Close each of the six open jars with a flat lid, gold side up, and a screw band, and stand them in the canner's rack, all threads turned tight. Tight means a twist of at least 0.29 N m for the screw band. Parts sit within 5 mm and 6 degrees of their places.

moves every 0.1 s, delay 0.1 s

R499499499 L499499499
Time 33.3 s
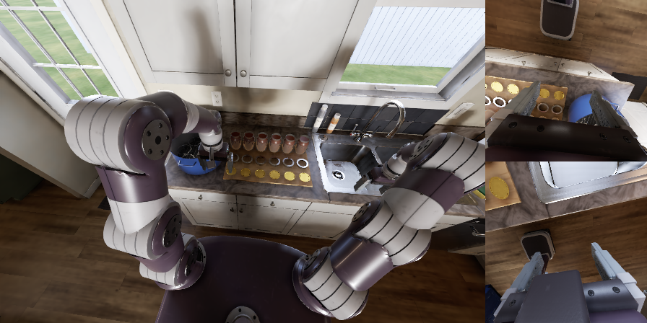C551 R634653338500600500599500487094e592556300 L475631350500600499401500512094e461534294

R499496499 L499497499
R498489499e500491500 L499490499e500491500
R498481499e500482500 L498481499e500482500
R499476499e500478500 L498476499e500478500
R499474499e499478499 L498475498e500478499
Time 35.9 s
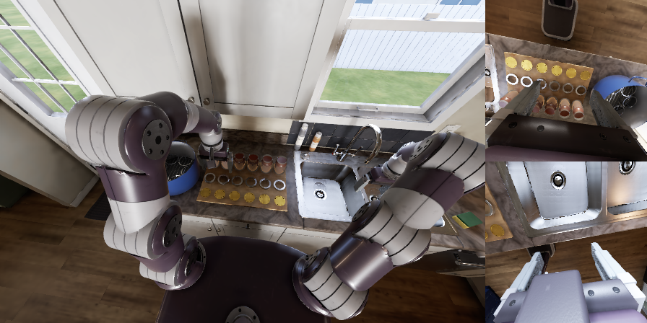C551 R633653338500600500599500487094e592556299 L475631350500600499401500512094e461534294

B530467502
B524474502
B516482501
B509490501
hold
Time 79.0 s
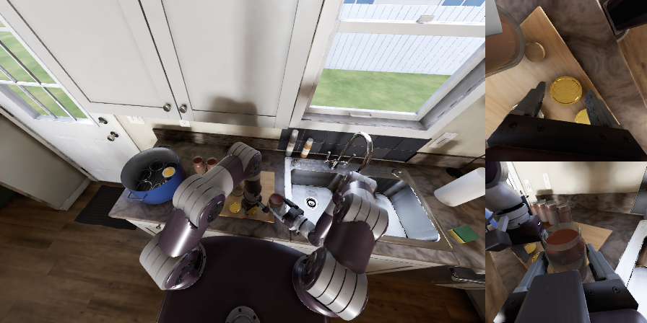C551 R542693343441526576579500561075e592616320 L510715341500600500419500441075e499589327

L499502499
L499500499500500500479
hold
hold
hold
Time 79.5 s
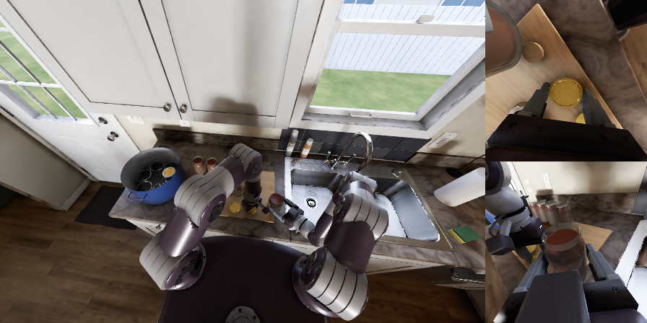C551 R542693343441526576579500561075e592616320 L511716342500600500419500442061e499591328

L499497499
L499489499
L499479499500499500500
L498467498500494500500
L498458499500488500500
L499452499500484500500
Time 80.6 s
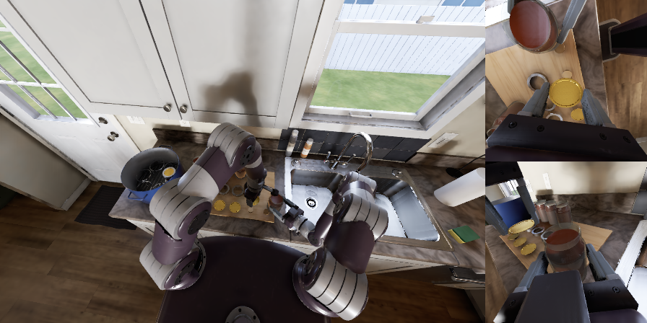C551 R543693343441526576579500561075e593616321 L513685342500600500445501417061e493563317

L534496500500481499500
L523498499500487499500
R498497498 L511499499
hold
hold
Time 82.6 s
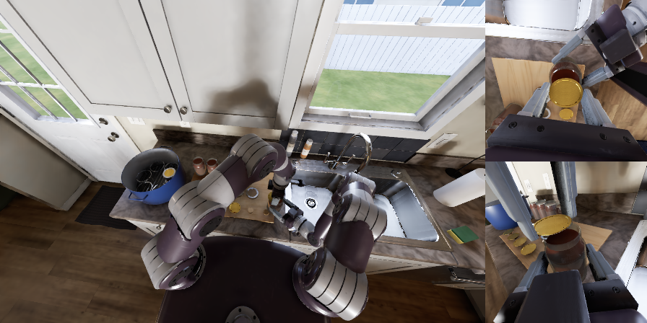C551 R542695343441526576579500561075e592618320 L540681343499600500477499403061e505570314

L505505499
L500503499501500499500
hold
L499500498500500500514
hold
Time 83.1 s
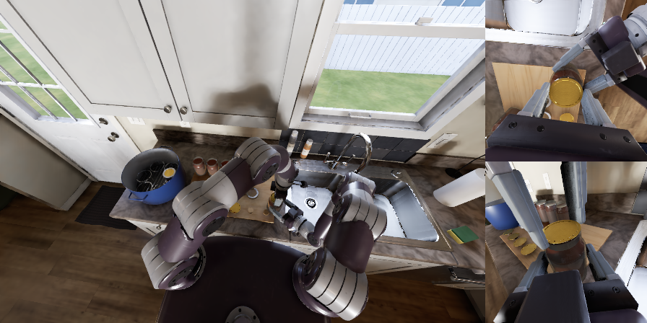C551 R542695343441526576579500561075e592618321 L542683343500600500477500403067e507572314

L499499499
hold
L497498500
L494492502500499500500
L489487507500496500503
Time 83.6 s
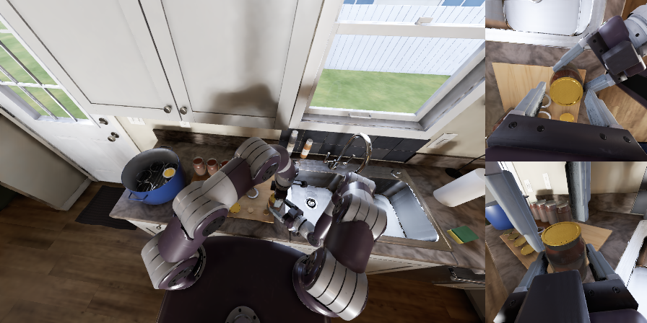C551 R542695343441526576579500561075e592618320 L542683343499600500478500403075e507572314

L478491517500491500500
L467497526500487500500
L461500531500485500500
L460501532501484500503
L462509530501484500500
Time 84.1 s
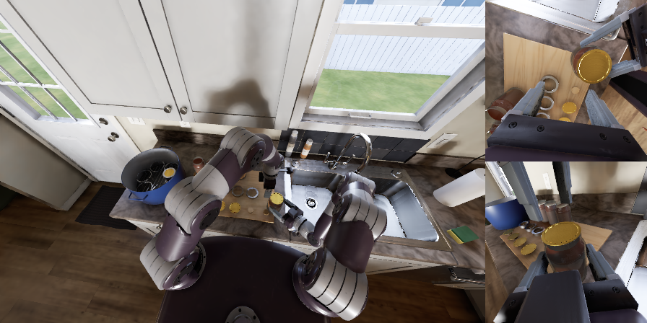C551 R542695343441526576579500561075e592618320 L527680356500600499498499400081e499570320

L466519526500484500500
L476532518500487500500
L487543510501490500500
L493547505501491501500
L496544502501492500500
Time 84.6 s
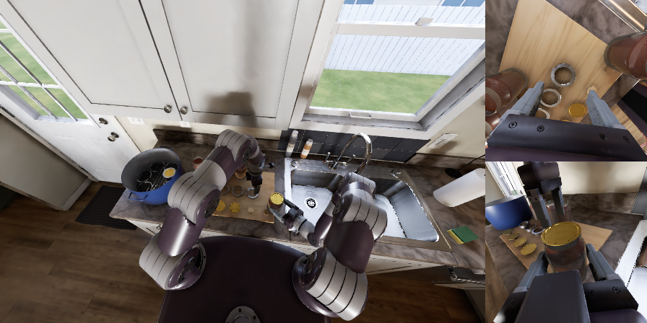C551 R542695343441526576579500561075e593618320 L515697366500600499523499403081e493580331

L497535500501495500500
L497524500501497500500
L498512499
L498503499501499499500
hold
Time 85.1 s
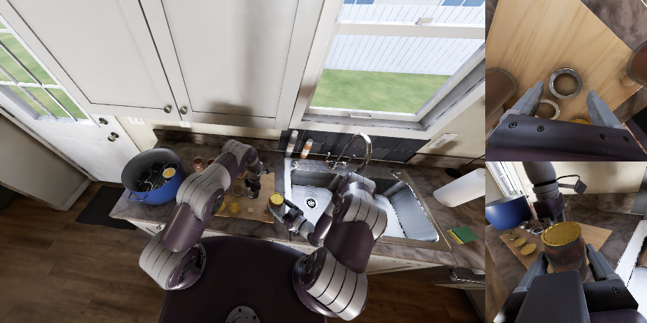C551 R542695343441526576579500561075e593618320 L514711367499600500530500405081e494594335

hold
L501506499
L502514500
L501518500
L500517499
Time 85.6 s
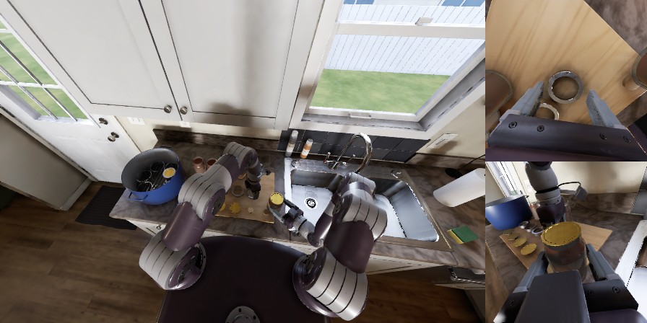C551 R542695343441526576579500561075e593618320 L514715368500600500531500405081e494597336

L499512499
L498507499
hold
hold
L499499499500500500496
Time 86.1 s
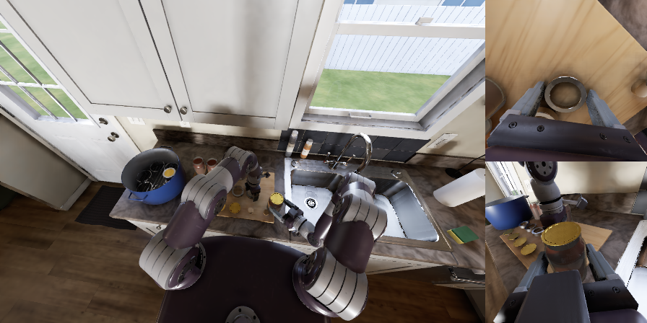C551 R542695343441526576579500561075e593618320 L514720368500600500531500405081e495603336

hold
hold
hold
L499499498500500500473
hold
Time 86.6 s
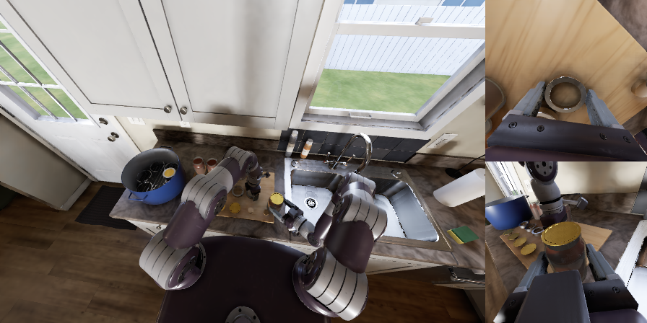C551 R542695343441526576579500561075e593618320 L514720368500600500531500405070e495603336

hold
hold
L499497499
L499488499
L499478499
L498466499
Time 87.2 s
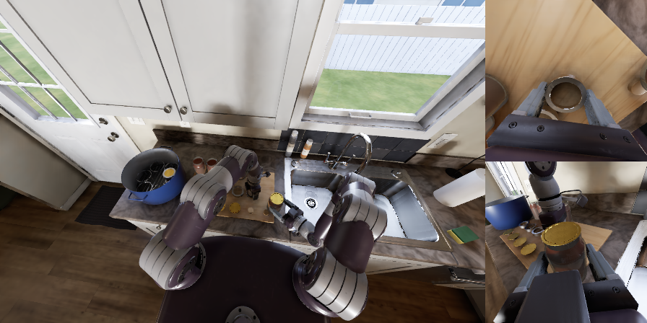C551 R542695343441526576579500561075e593618320 L514717368500600500531500405070e495601336

L498457499
L499452499
L499449498
L501449495
L504452490
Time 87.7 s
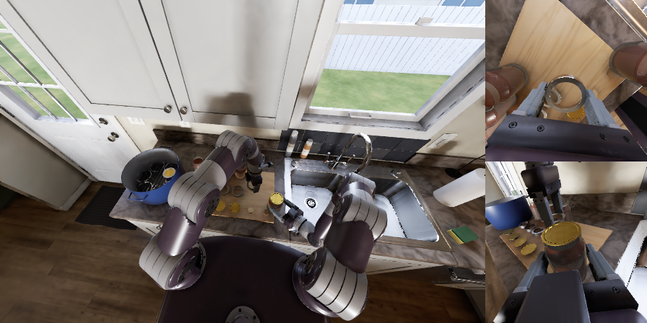C551 R542695343441526576579500561075e593618320 L514693367500600500531500405070e492582332

L512466477
L520480464
L523491458
L523497459
L518499468
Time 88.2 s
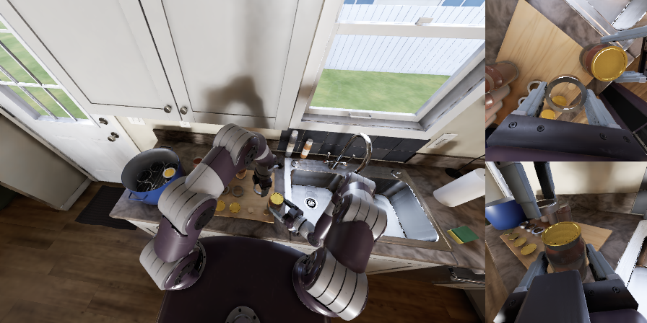C551 R542695343441526576579500561075e593618320 L523680352499600500531501405070e495567320

L512500477
L505499488
hold
hold
hold
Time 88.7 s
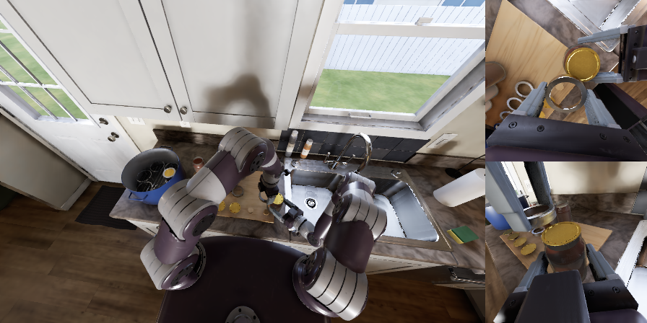C551 R542695343441526576579500561075e592618321 L528680344500600500531500405070e499566315

L510500498
L521500497
L527500496
L527501496501501499500
L519504497
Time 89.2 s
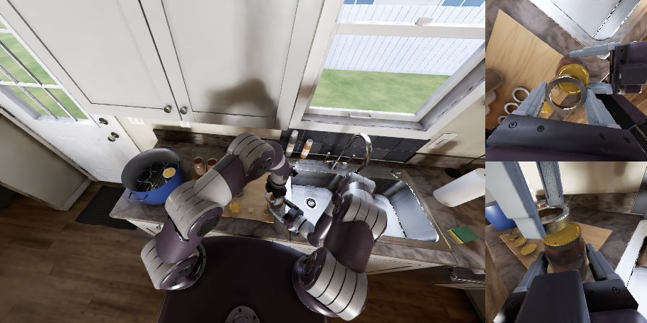C551 R542695343441526576579500561075e592618320 L536680343499600500531500405070e503569314

L508507498
L502507499
L499507499
L498506499
L499505499
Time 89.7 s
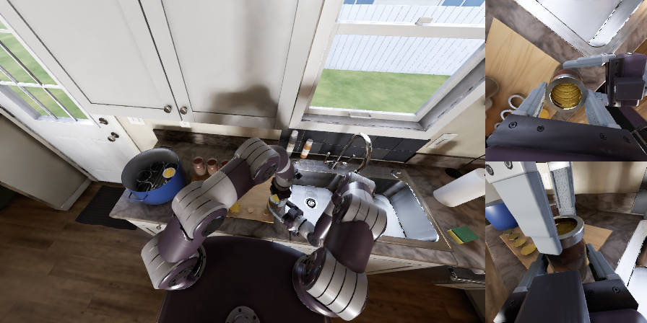C551 R542695343441526576579500561075e592618320 L542684343500600500530500405070e507573314

L499503499
hold
hold
L498501499501514500500
L498501499501530500500
L498501499501541500500
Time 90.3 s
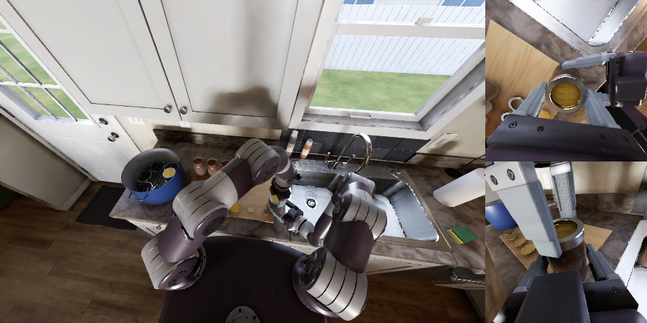C551 R542695343441526577579500561075e592618321 L542685343500600500522500402070e507574314

L498501499501548500500
L498501499501551501500
L498501499501552501500
L499501499501552500500
L499501499500553500500
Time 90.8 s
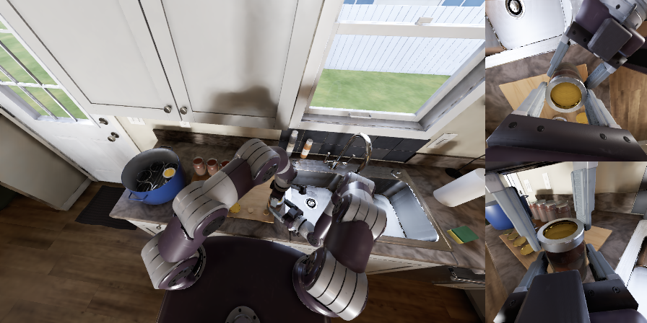C551 R542695343441526577579500561075e592618321 L542686343500600500439500421070e507574314

L498501499500552500500
L498501500501552500500
L498501500501552500500
L499501499501551500500
L499501499501552501500
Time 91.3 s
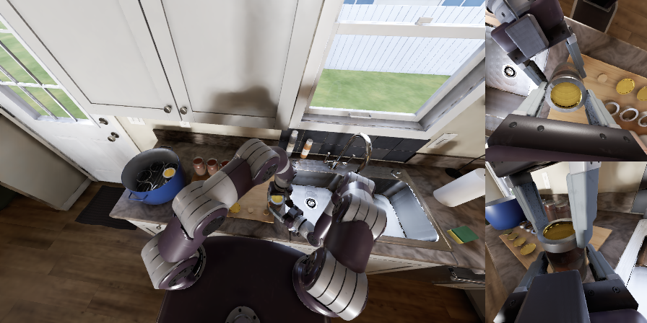C551 R542695344441526577579500561075e592618321 L542686343501600499400501507070e507574314

L499501499501552501500
L499501499501552500500
L499501500501551500500
L499501500501552501500
L499501499501553501500
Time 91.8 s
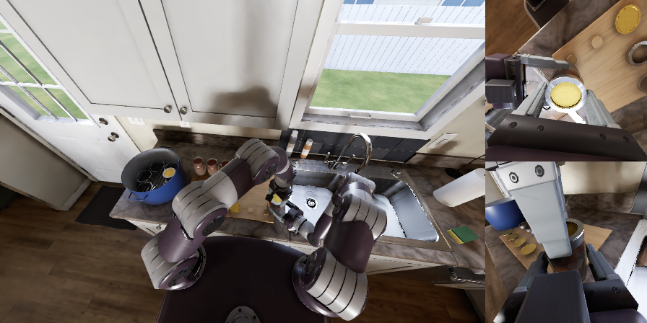C551 R542695343441526577579500561075e592618320 L542686343501600499450501586070e507574315

L499501499501552500500
L499501499501552500500
L499501499501552500500
L499501499501552500500
L499501499501552500500
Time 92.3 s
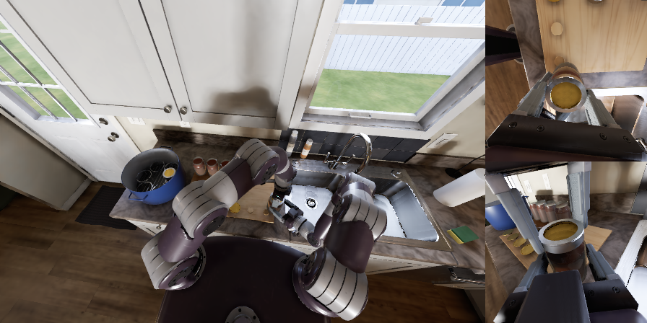C551 R542695343441525577579500561075e592618320 L541686343500600499544501590070e507575315

L499501499501552500500
L499501499501551500500
L499501499501552500500
L499501499501552500500
L499501499501551500500
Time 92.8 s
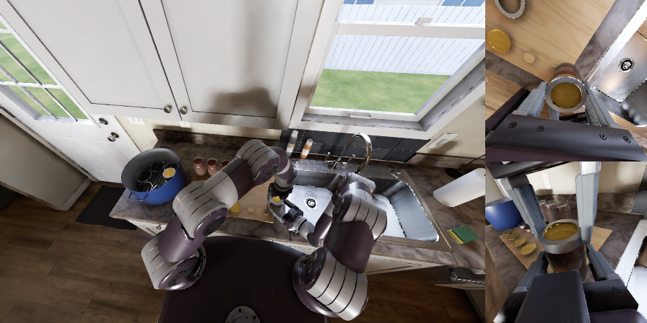C551 R542695343441526577579500561075e592618320 L542686343499600499599501514070e507575315

L499501499501543500500
L499501499500533500500
L499501498500518500500
L498501499501506500500
hold
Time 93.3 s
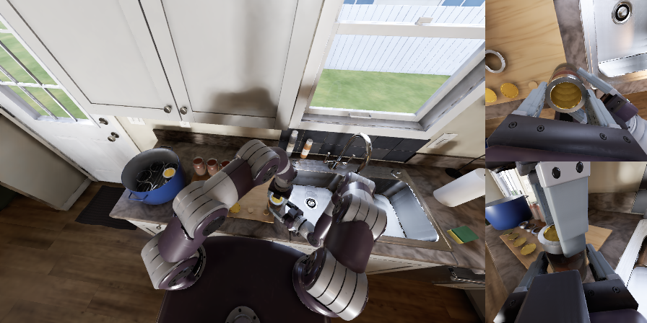C551 R542695343441526577579500561075e592618320 L542686343500600500586500448070e507575314

hold
L499501498500500500510
hold
hold
L498499499
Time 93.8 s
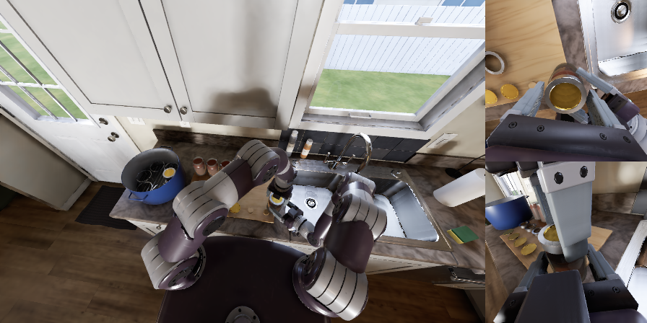C551 R542695343441526576579500561075e592618320 L542687343500600500585500447080e507575314

L498499499501498500500
L498499499500486500500
L499499499500472500500
L499498499500461500500
L499498499500454500500
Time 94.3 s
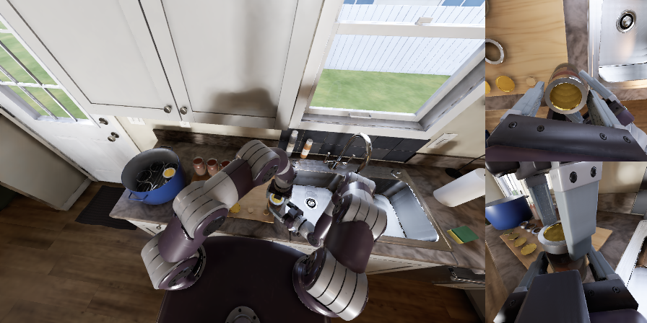C551 R542695343441526576579500561075e592618321 L542687343500600500594500467080e507575315

L498499499500451499500
L498499499500451499500
L499499499500451500500
L499499498500451500500
L499499498500450500500
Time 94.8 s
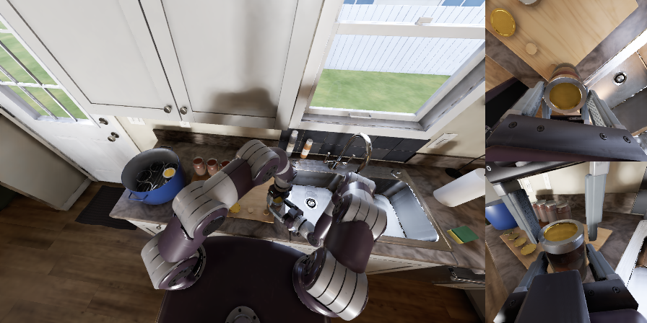C551 R542695343441526576579500561075e592618321 L542687343500600500584500554080e507575315

L499498499500450500500
L498498499500451500500
L498499499500451500500
L499499499500451499500
L499499499500452499500
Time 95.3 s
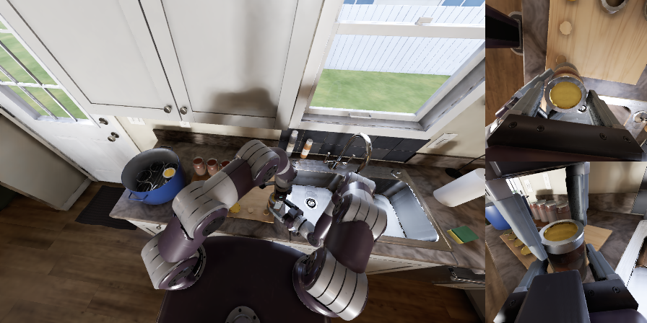C551 R542695343441526576579500561075e592618321 L542686343500600499506501600080e507575315

L498499498500459500500
L499499498500468500497
L499499499500482500500
L499499499500494500473
hold
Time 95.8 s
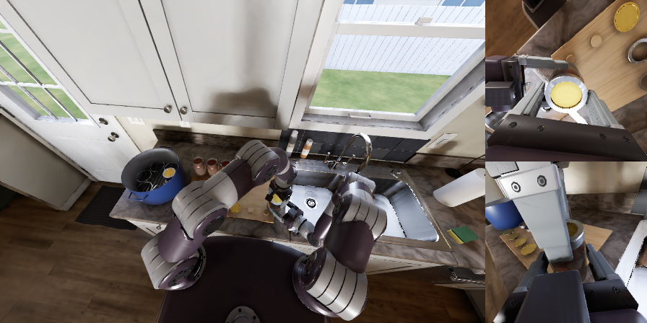C551 R542695343441526576579500561075e592618321 L542686343500600500444500583077e507575314

hold
hold
L498499499500503500500
L499499499500514500500
L499499499500528500500
L499499499500540500500
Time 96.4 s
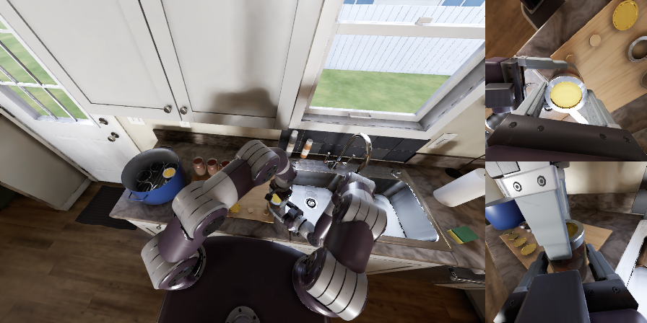C551 R542695343441526576579500561075e592618321 L542687343500600499450500587071e507575315

L498499499500548500500
L498499499501551500500
L498499499501551500500
L498499499500551501500
L499499499500552501500
